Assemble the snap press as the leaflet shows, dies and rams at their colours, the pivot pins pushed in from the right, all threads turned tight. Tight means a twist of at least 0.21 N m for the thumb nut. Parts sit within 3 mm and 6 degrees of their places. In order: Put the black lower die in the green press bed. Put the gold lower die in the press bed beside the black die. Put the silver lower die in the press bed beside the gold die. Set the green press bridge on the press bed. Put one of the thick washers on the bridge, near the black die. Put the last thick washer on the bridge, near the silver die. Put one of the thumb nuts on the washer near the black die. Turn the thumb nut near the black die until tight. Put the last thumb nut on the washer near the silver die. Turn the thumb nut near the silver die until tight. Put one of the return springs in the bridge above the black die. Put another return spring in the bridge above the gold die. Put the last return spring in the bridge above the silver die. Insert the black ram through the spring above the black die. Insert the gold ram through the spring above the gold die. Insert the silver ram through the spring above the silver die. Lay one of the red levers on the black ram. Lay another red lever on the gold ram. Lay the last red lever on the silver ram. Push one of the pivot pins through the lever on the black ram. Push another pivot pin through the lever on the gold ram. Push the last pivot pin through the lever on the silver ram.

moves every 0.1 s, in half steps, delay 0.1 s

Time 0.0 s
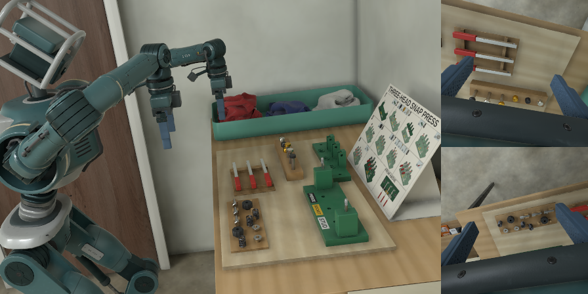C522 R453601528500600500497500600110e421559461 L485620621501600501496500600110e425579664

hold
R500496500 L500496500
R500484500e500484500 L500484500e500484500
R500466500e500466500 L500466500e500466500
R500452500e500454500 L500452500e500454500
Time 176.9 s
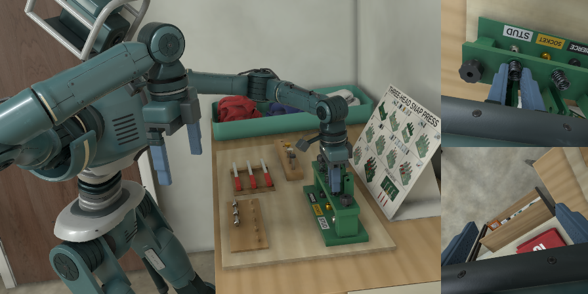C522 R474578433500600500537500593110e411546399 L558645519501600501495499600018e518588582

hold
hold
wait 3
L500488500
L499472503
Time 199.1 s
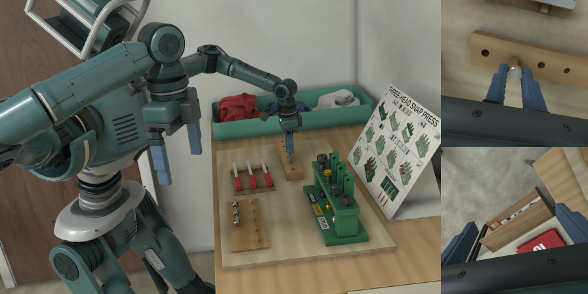C522 R474578433500600500537500593110e411546399 L539656612500600501495499600021e477577646

L501436493
L506428469
L511426442
L517436417
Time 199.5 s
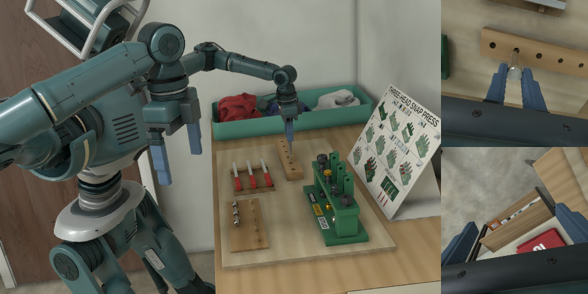C522 R474578433500600500537500593110e411546399 L539643609501600501495499600021e476575647

L521448401e562518463
L521458396e571514453
L519458397e567510450
L519458397
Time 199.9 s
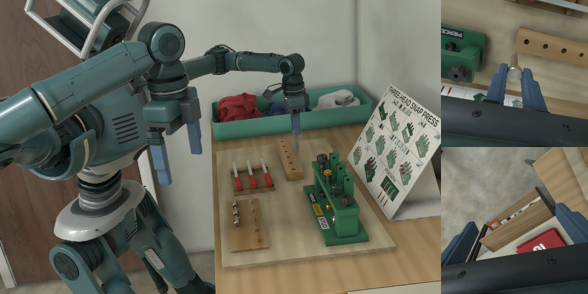C522 R474579433500600500537500593110e411546399 L544631587500600501495499600021e492579636

L521456396498502501500
L520458394
L521464396500500500500
L520470394
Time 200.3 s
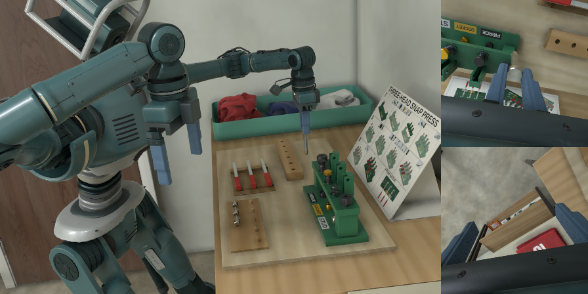C522 R474578433500600500537500593110e411546399 L548623567500600501496499600021e502580625

L521472392
L522478389e547486404
L521484387
L523486391
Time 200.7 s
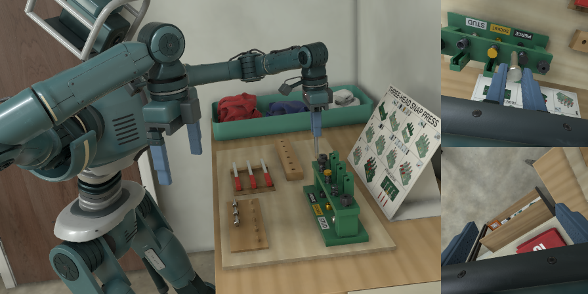C522 R474578433500600500537500593110e411546399 L552617544500600501495499600021e514579605

L521492396
L517508417
L512526444
L506534471
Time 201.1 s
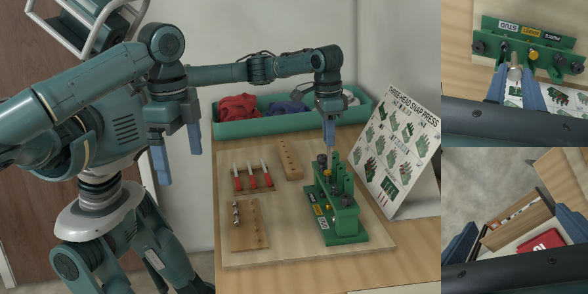C522 R474579433500600500537500593110e411546399 L557616521500600501495499600021e519578582

L504530489
L501518497
hold
L500500500
